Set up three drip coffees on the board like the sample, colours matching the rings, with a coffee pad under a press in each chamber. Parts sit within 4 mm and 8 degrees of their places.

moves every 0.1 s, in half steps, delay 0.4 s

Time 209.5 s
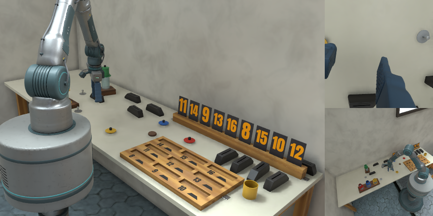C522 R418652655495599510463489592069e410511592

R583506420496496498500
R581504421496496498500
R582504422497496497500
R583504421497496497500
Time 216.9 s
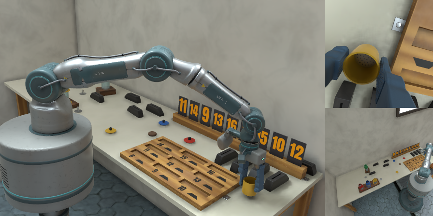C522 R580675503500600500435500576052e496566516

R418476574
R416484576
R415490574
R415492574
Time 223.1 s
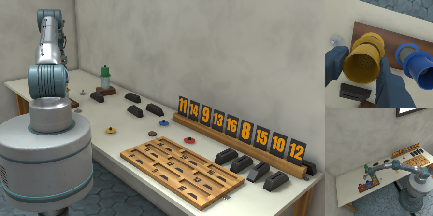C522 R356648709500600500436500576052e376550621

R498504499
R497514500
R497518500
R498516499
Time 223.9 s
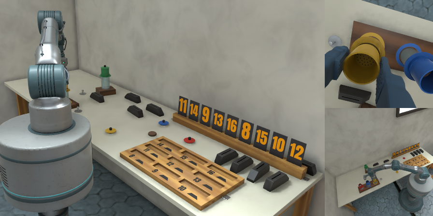C522 R356652709500600500436500576052e376552622

hold
hold
hold
R501496496500500500514
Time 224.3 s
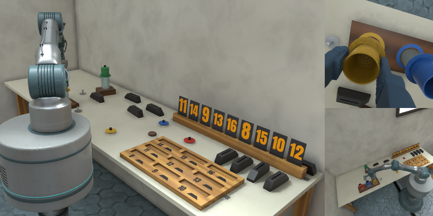C522 R356654709500600500436500576052e376553623

hold
R500496497
hold
hold
hold
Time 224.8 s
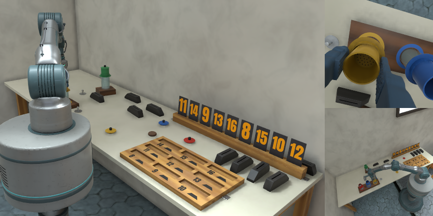C522 R356655709500600500436500576052e376554623

R497482500500500500490
R495466503
R494448500
R502440494
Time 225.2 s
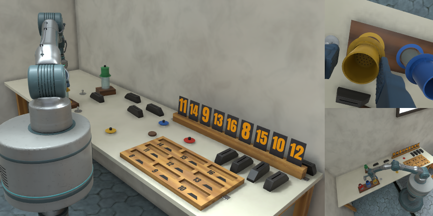C522 R356655709500600500436500576066e376554623

R525442480502496501500
R551454462502490501500
R574478445502488501500
R585500437501486501500
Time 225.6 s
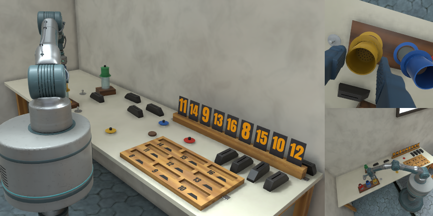C522 R355647710500600500436500576056e376553622

R588514434501486501500
R588514435501484501500
R588514436500484500500
R587514436500486500500
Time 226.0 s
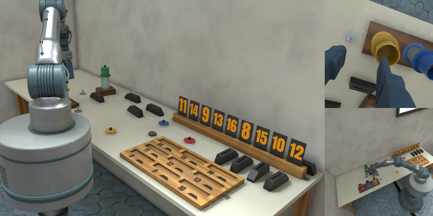C522 R367640702499600501430499572056e382538616

R587516435500486500500
R588516434501486502500
R588514434501484502500
R588514434500484500500
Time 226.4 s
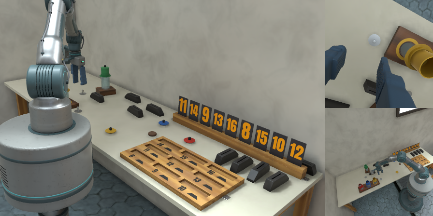C522 R386644688498600502422497563056e392526609

R587514436500486500500
R587516436498486501500
R587516434501486502500
R587516435501484502500
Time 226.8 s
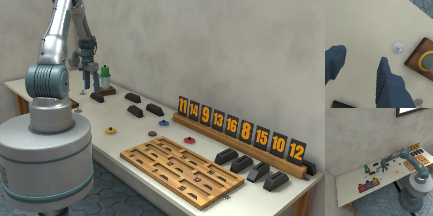C522 R405648675495600503416494554056e402520603

R588514435500484500500
R588514434500486500500
R588516433500486500500
R587516435500484500500
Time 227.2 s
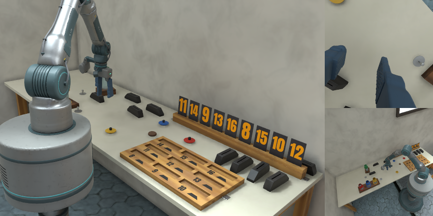C522 R423652661493600504411492544056e412516598

R586516436500484500500
R587516435498486501500
R588516435499486503500
R589516436501484502500
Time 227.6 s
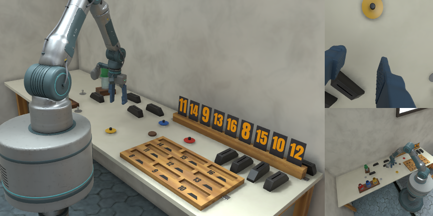C522 R442656648492600503406491533056e423515593

R588516434500484500500
R585520436500486500500
R583532439500486500500
R577544443498484500500
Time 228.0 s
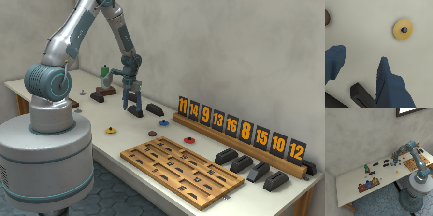C522 R461660635489599503403489523056e436517589

R558552456498484500500
R537556471500486500500
R517548486500488500500
R504534494500490500500
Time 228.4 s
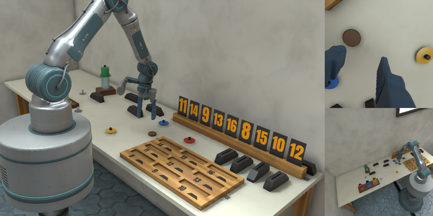C522 R479666621487599502401487511056e449521584

R498516498
hold
hold
hold
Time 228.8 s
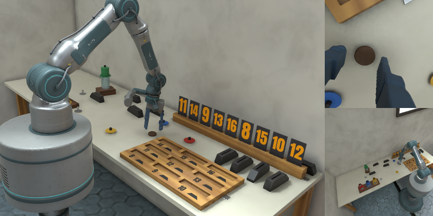C522 R486677616486599500401486501056e459530584

hold
hold
hold
R500498500
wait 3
R498504500
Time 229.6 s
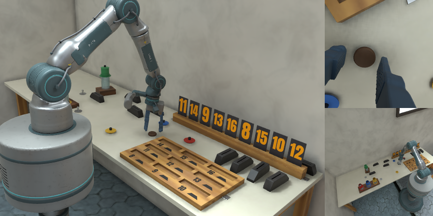C522 R486678616486599500401486500056e460531585

R498512502
R500520502
R500524500
R498520498
R498514498
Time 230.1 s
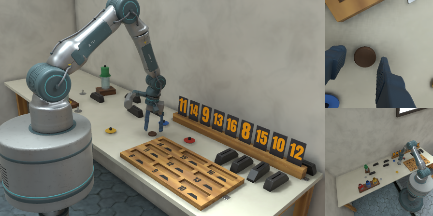C522 R486679616486599500401486500056e460532586

hold
hold
R500500498500500500483
hold
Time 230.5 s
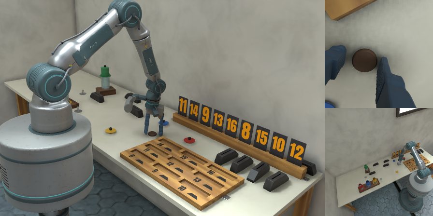C522 R486684617486599500401486500056e462536588

hold
R496500498
hold
hold
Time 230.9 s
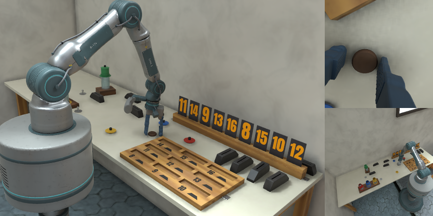C522 R487685617487599500401487500054e462536588

R498488498
R496474498
R492454502
R480442511
R459436525
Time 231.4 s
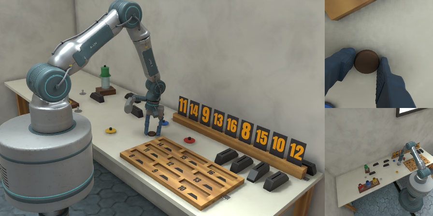C522 R487685617487599500401487500041e462536588

R437438540
R420450551
R412462557
R410470557
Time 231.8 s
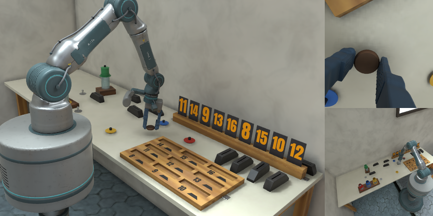C522 R484675618487599500401487500041e458530586

R410472559500500502500
R410474559
R410472559
R410472557
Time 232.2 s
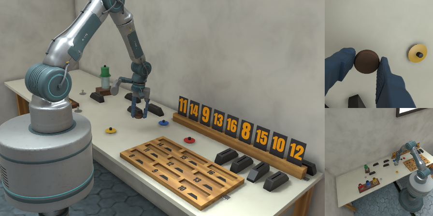C522 R469666628487599500401487500041e445522589

R410472557
R410474557
R410474557
R410472557
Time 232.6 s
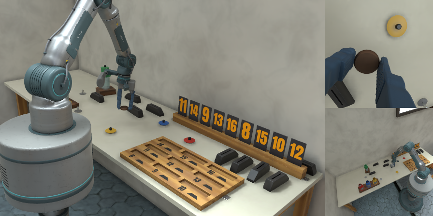C522 R448660643487599499401487500041e432519593

R410472557
R410472557
R410474557
R410472557
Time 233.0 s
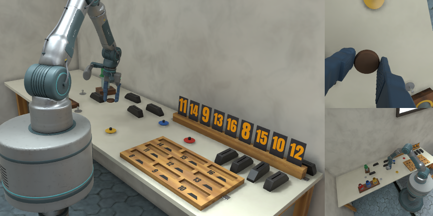C522 R428655655487599499401487500041e420517597

R410472557
R410472557
R410474557
R410474557
